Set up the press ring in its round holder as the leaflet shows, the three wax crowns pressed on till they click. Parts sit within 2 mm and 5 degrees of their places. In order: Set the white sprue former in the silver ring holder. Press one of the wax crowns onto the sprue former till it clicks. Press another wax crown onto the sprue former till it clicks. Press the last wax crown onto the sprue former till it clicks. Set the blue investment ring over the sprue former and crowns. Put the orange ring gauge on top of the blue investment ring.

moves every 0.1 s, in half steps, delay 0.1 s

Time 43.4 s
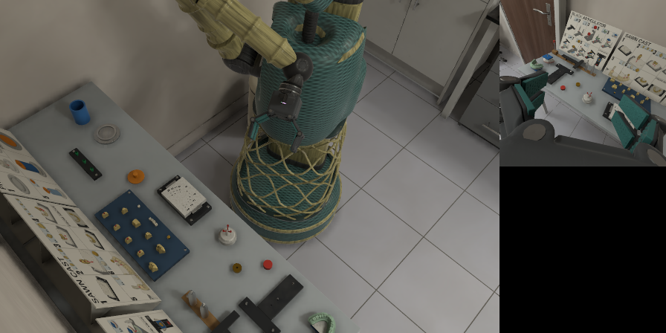C555 R527768452469551420408506539112e448690551

hold
B501500503
B503500509
B507500518
B511500528
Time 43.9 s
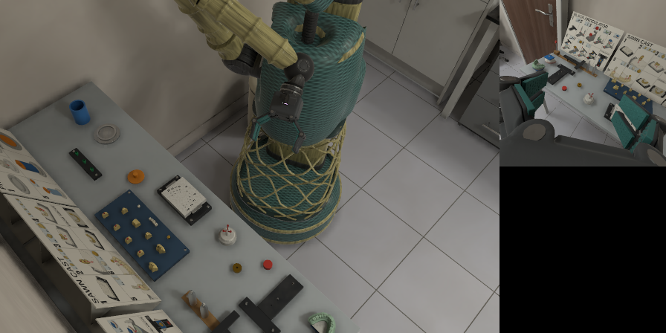C555 R529767450471551419407506537112e448690549

R502502496 B514500537
B516501545
B519501552
B522501559
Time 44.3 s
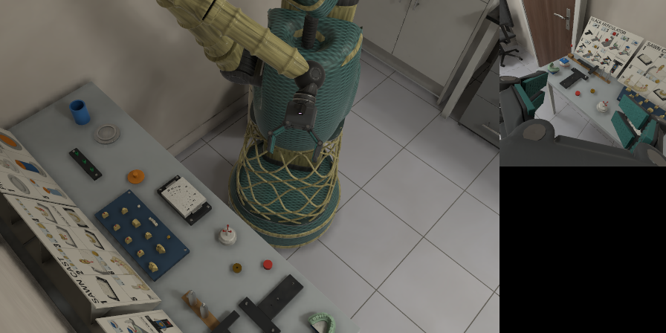C555 R543768441481551416403506525112e450690530

R502500499 B525501565
B527502570
B528502575
B529502576
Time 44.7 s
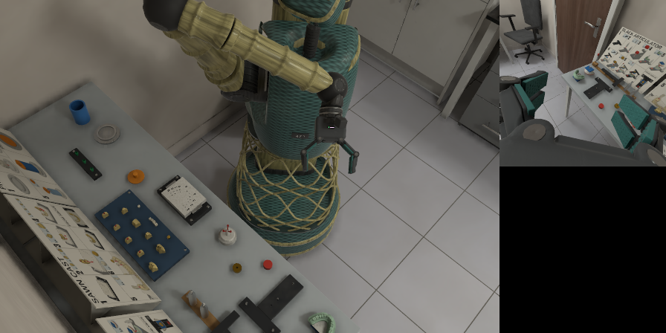C555 R569768428499551414400506505112e459690498

B530502579
R502500499 B530502580
B530502580
B530502578
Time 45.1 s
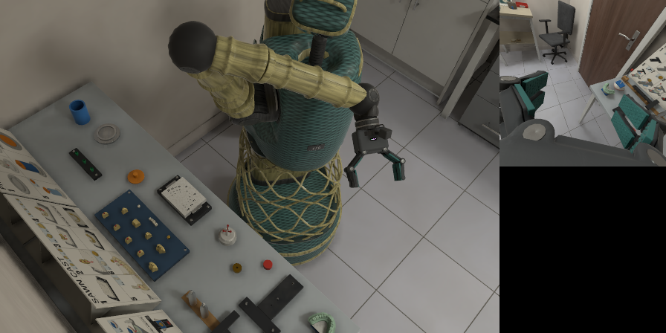C555 R597768421517551416402506484112e477690463

B529502576
B527502572
B525502567
B523502562
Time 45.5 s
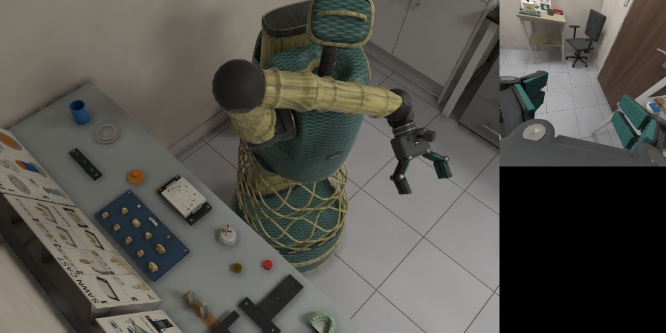C555 R630768421536551422408506461112e504690433

B521502555
B519501547
B516501539
B512501532
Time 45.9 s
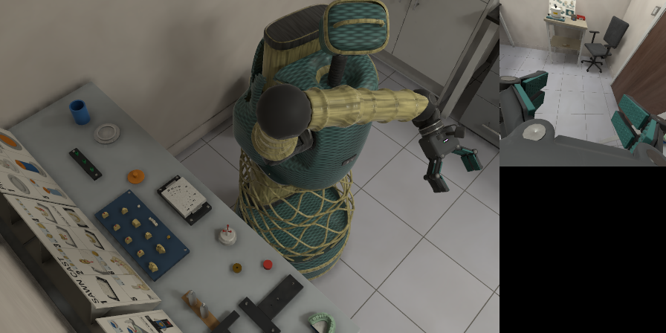C555 R655768426550551430417506445112e527690415

R498500501 B508501524
B505501515
R497498499
B500501497
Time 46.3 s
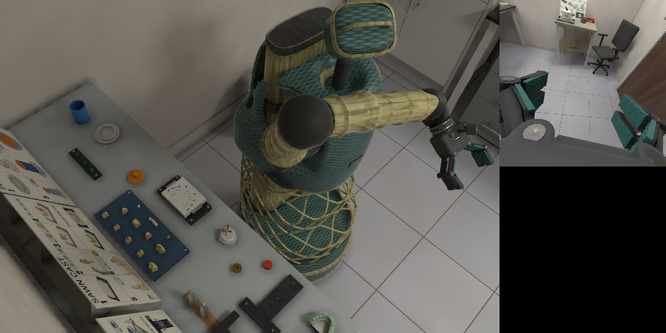C555 R663768429554551433421506439112e538690409

B499501492
B498501486
B497501481
B497501476
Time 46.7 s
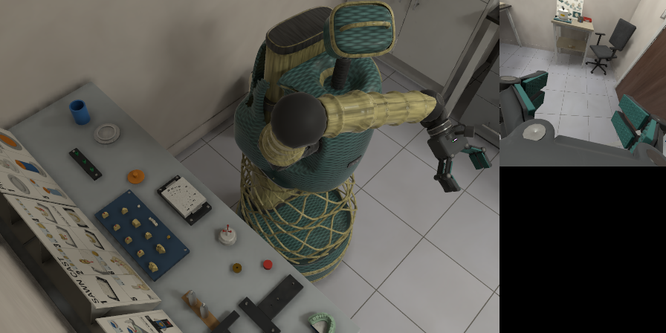C555 R661768427553551432419506441112e534690410

R498500501 B496501470
B495501465
B495501461
R500498500 B494501456
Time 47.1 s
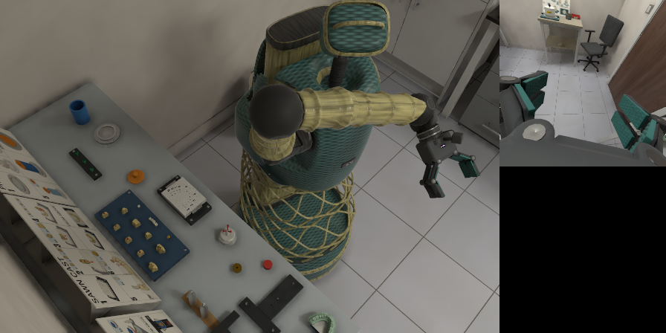C555 R648768420545551427413506450112e523690415

B493501451
R498500501 B493501447
R498500501 B493501443
B493501439
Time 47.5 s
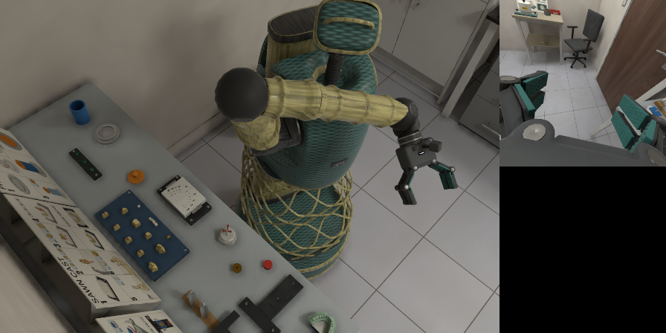C555 R629768411533551421407506465112e505690427

B492501435
B491501431
B491501429
B491502426
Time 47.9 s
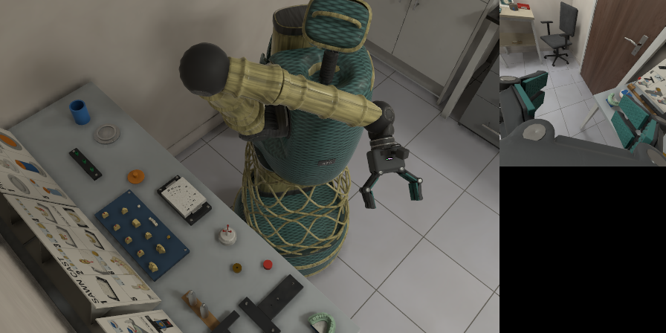C555 R606768406519551416402506482112e485690445

R500500500 B491502423
B490502422
B490502420
B490502419
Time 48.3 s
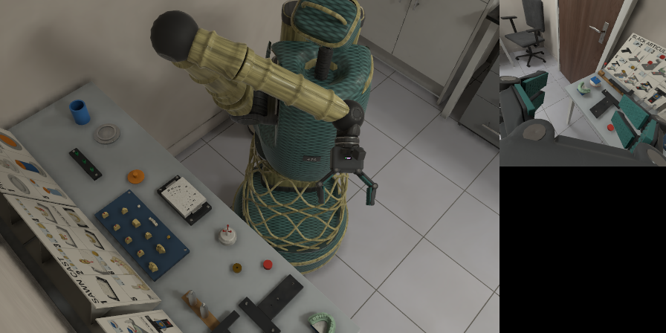C555 R570768406495551414401506509112e466690472

B490502418
B490502418
B490502416
B490502417
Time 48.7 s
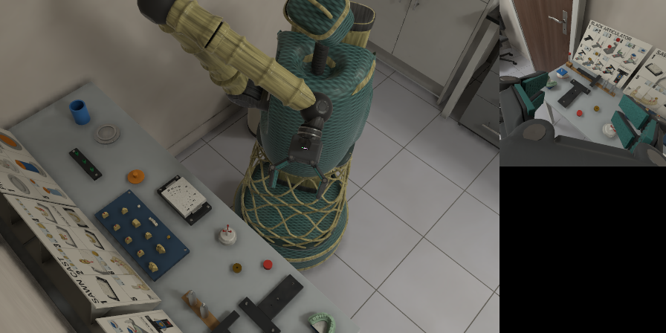C555 R537768415474551418406506534112e454690505

B490502418
B490502418
B491502419
B491502422
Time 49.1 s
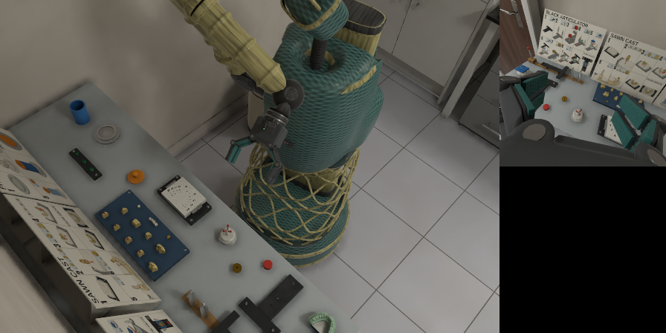C555 R508768432454551428418506557112e450690541

B491503421
B491503425
B492503427
B492503431
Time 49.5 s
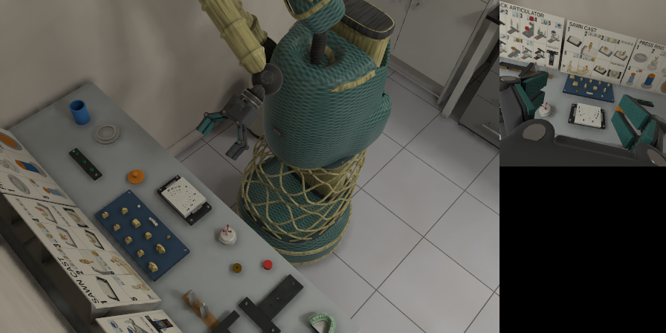C555 R485768454438551441434506575112e456690574

B492503432
B493503437
B494503440
R501500497 B494503443
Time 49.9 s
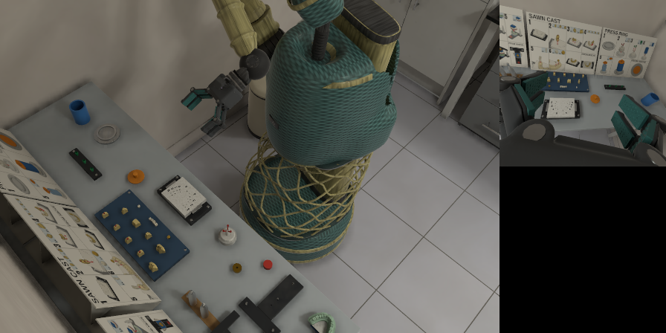C555 R471768476427551455450506587112e466690600

B494503447
B494503451
B495503457
B495503462
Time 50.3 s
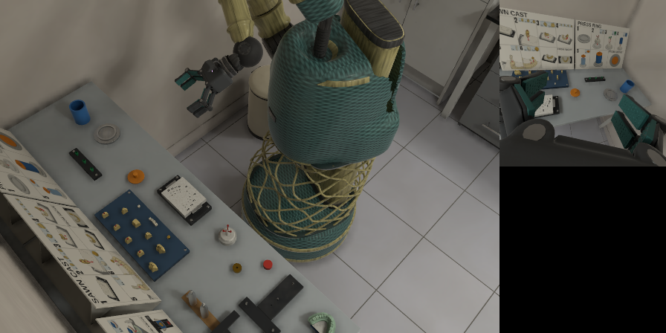C555 R463767495421551467465506593112e478690619

R501500497 B496503466
B497503472
B497503476
B497503481
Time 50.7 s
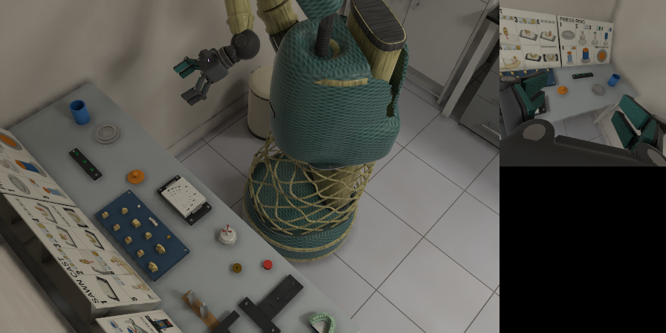C555 R459768507418551474474506596112e487690630

B498503487
R501500497 B499503493
hold
hold
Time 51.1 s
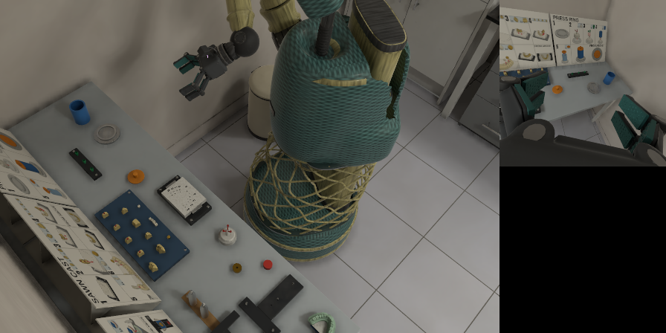C555 R459768510417551477477506597112e491690633

hold
hold
hold
hold
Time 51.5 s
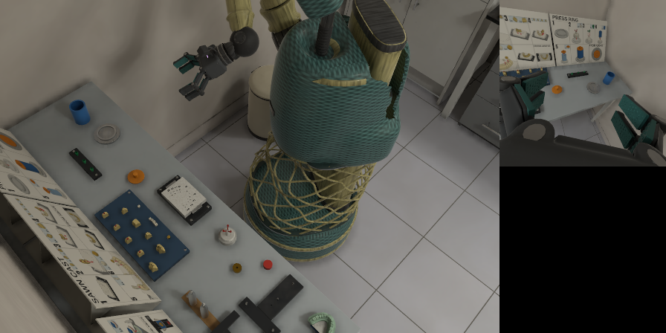C555 R458768511417551477477506597112e491690633

R501500497 B500500500
R498500489500498500500
R495502475498492501500
R495500461496486500500e490502487
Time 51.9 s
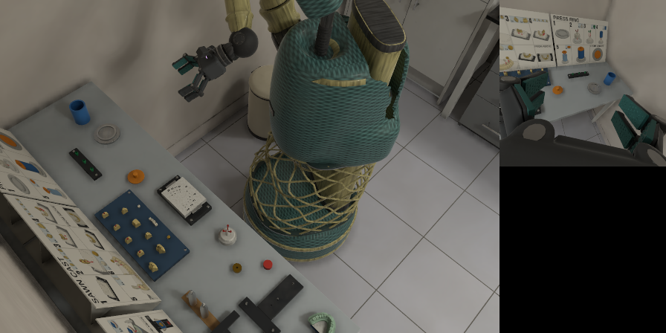C555 R458768509417551476476506597112e491690632

R495500445496482500500e490500480
R495502429494476501500e484504473
R494504415494472501500e476508468
R495506405494466501500e470510462
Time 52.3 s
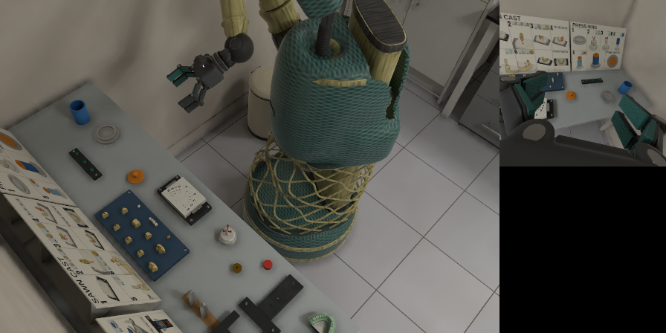C555 R457768495422549462461509592112e488690628

R500506395492462502500e468512458
R507510386492456502500e465514453
R514514382494452501500e463518450
R522518384495450503500e461520446
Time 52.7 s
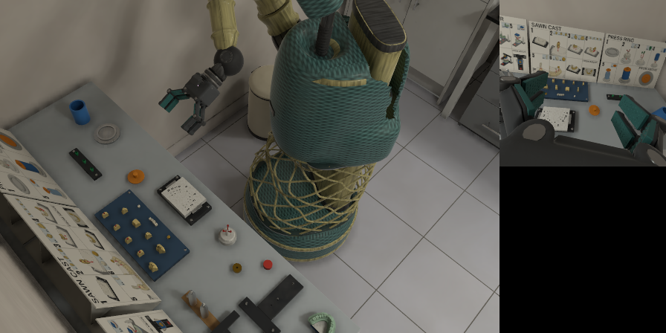C555 R457770471436546438436512576112e482692617

R529524389496448505500e460524445
R537530394499444505500e457528444
R544538402500442504500e456534442
R548544413503444505500e456536442
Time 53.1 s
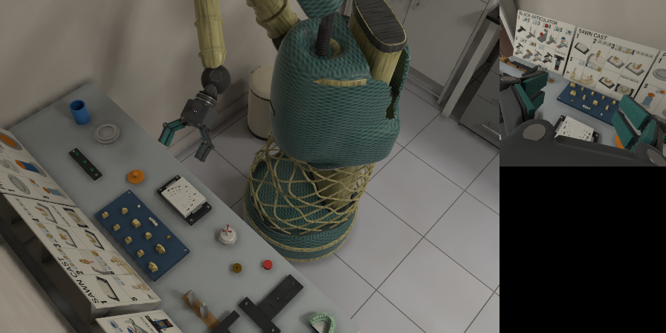C555 R464776447463544418411510545112e475696604

R551550425506444506500e456538442
R553556436506444506500e459540443
R554562449509446507500
R550564463510450506500
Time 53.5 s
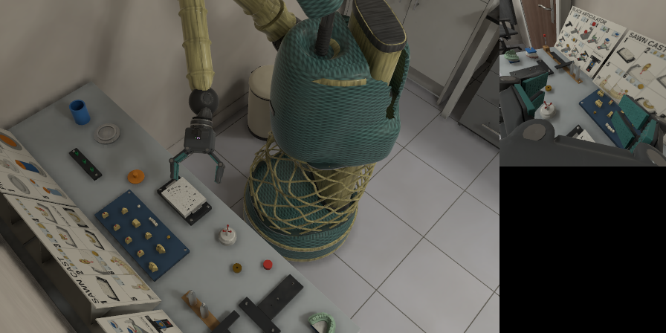C555 R475788431497547412400504506112e467703590

R546562475510454506500
R539562484511458507500
R536560490511462507500e482530457
R532554495512466504500e480530463
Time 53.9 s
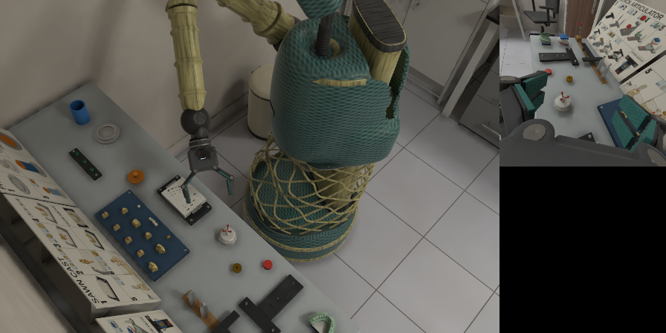C555 R485802426523555420404500473112e462710579

R522546501511472503500e484526470
R517538501509478504500e490518476
R513528502507484503500e494514482
R508518502504490502500
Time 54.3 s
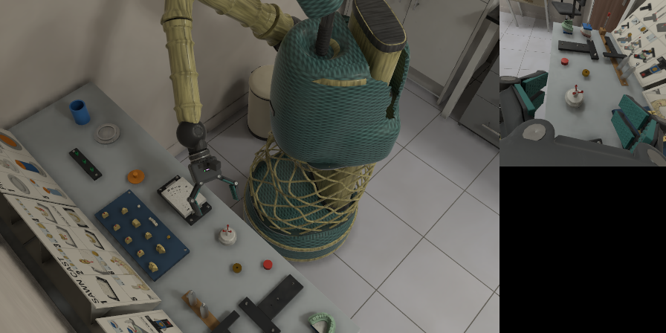C555 R490811426536562430411500454112e458716572

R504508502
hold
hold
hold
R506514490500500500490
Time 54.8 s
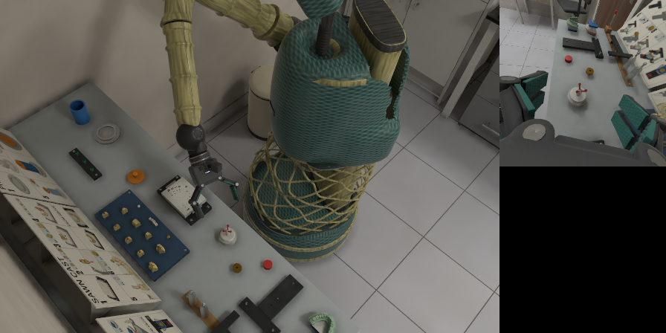C555 R490813426538563432413500451112e458717570

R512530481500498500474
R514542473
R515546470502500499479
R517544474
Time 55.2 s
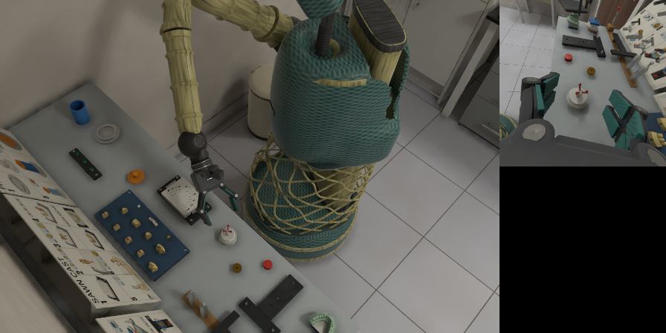C555 R492819423538563432413500451086e457721565

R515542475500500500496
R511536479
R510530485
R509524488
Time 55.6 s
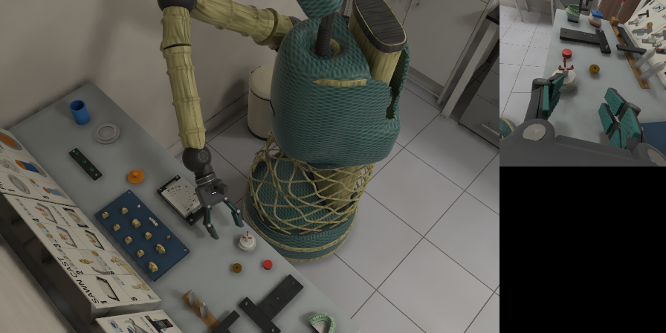C555 R496828417539563433413501450072e455727556

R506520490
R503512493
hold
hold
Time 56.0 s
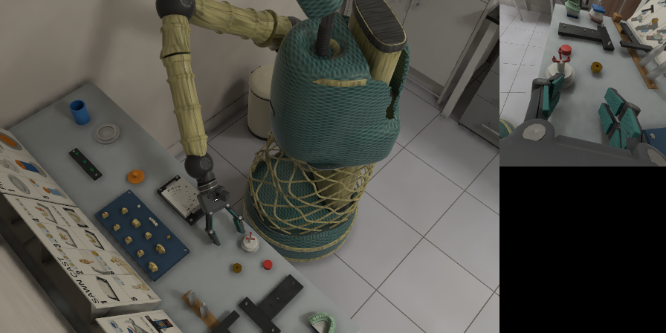C555 R497832415539563433413500451072e455730553

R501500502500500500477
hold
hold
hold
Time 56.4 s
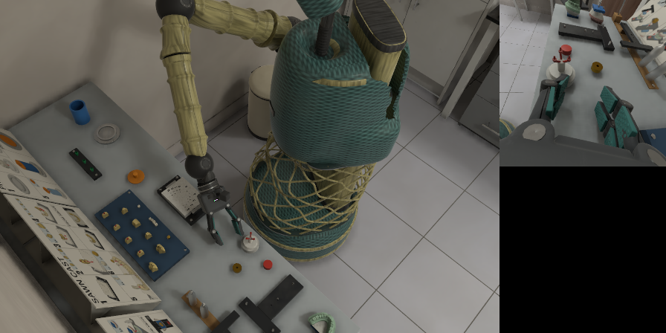C555 R497833415539563433413500451049e455731553

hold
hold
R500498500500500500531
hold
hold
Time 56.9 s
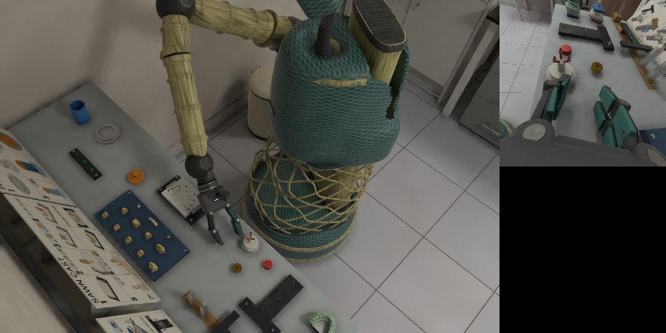C555 R497832415539563433413500451063e455730553

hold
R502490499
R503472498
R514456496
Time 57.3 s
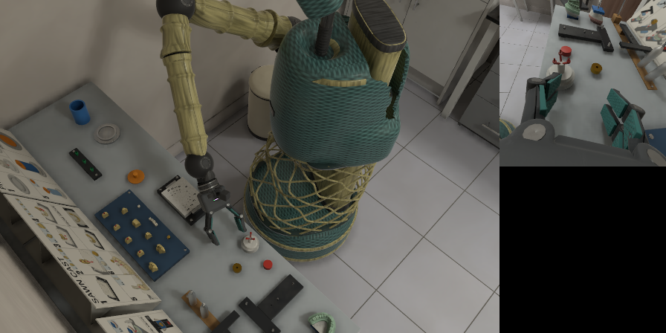C555 R497831415539563433413501451080e455730553

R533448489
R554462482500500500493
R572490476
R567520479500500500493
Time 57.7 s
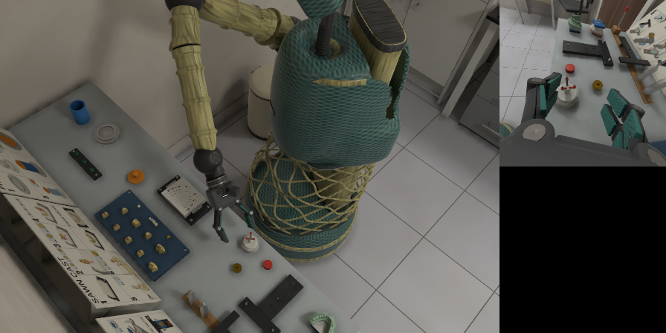C555 R506822412539563433413500451074e462722552

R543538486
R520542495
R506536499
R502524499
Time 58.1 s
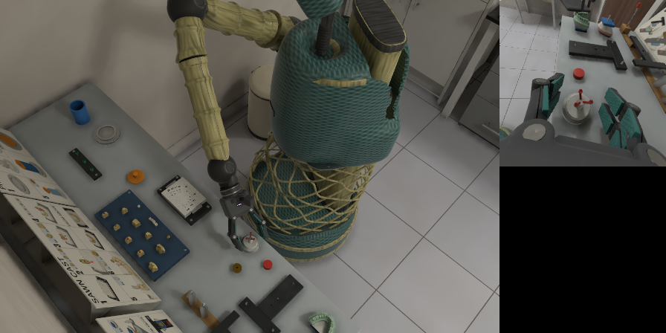C555 R514829409538563433413500451072e464725544

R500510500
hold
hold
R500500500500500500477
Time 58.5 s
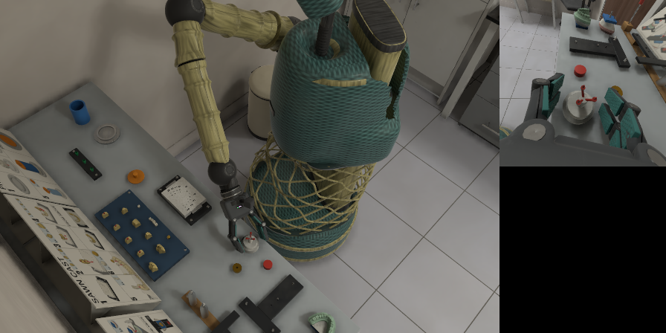C555 R514832409539563433413500451072e463727543

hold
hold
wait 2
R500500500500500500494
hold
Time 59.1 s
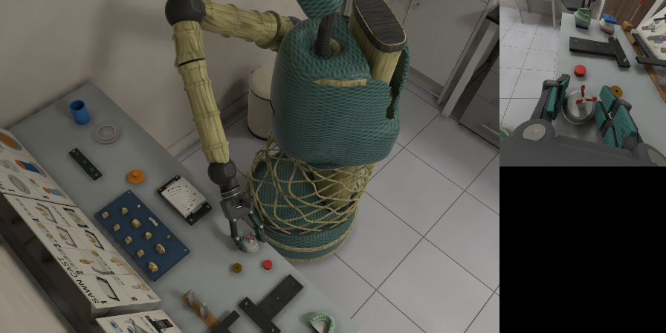C555 R514832409539563433413500451054e463727543

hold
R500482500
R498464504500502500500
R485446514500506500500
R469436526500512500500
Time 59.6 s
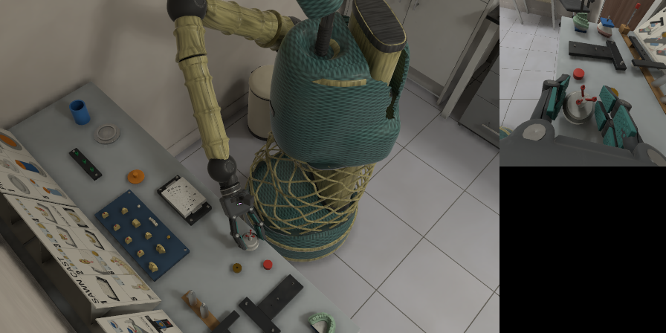C555 R514827410538563432412501452054e464724545

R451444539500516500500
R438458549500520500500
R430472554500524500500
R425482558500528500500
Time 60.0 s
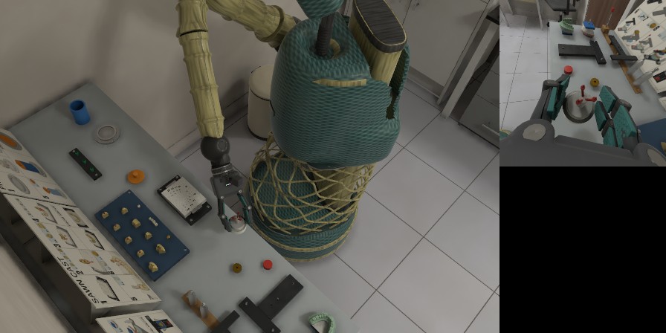C555 R502816419528563427407500464054e467713558

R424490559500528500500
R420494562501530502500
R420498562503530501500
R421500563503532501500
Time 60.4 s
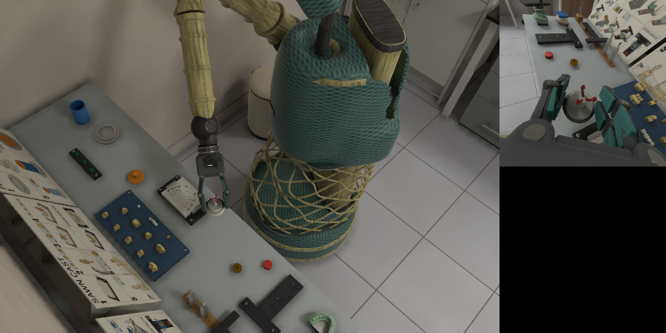C555 R484813433511562423401500486054e467707573

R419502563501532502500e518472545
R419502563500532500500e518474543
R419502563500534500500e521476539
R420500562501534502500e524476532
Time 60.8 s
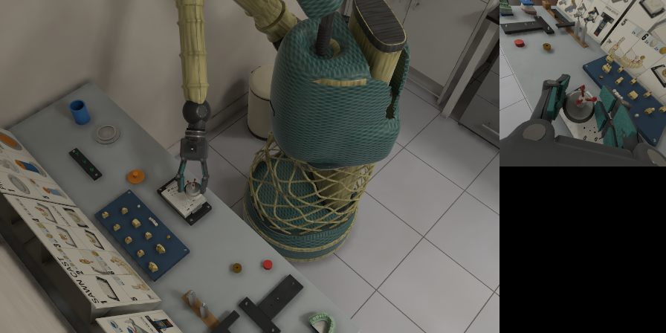C555 R469814445495563422400501507054e470702584

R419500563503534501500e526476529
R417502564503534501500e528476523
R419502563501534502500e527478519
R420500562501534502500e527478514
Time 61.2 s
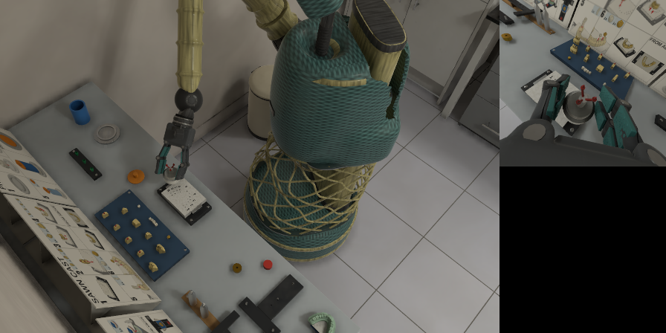C555 R448814461473563427406501535054e473698592

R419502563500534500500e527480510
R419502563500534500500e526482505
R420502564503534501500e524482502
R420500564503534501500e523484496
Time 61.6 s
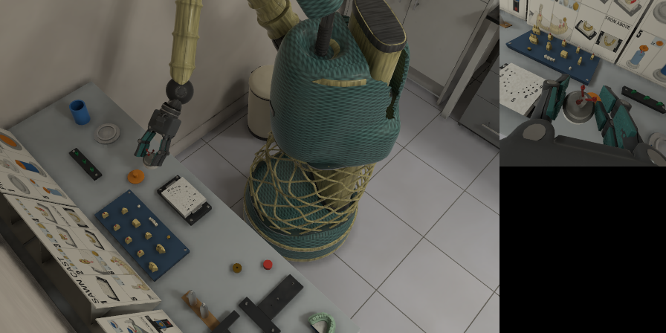C555 R430814475456563436418501557054e478695596

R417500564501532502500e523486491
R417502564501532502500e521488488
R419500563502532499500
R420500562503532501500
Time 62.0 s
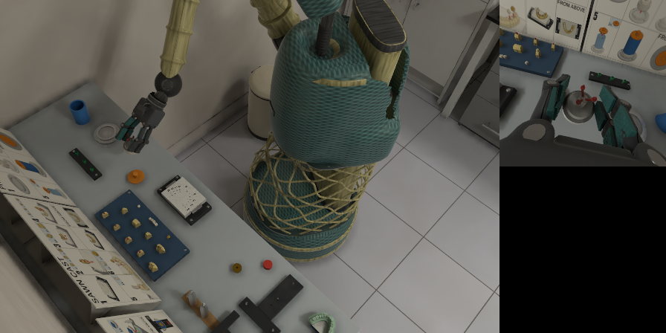C555 R414814488443563446432501573054e481692597

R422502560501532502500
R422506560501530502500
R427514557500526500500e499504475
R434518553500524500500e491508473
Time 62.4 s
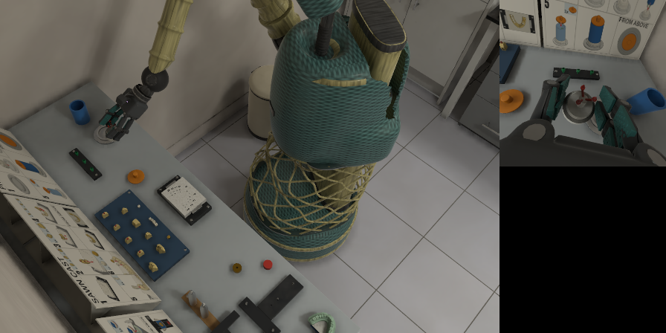C555 R395815504432563462452501588054e482691594

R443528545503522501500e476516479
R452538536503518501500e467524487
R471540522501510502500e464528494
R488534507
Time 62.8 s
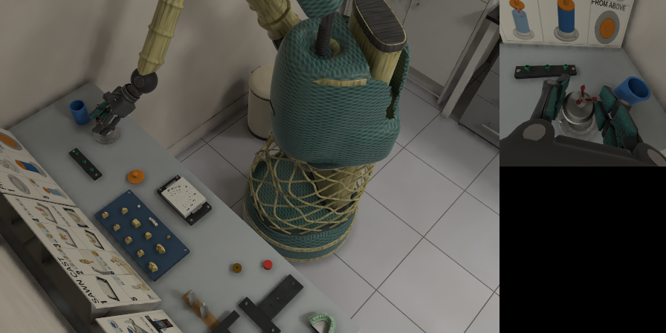C555 R383822513427563473465500594054e478695591

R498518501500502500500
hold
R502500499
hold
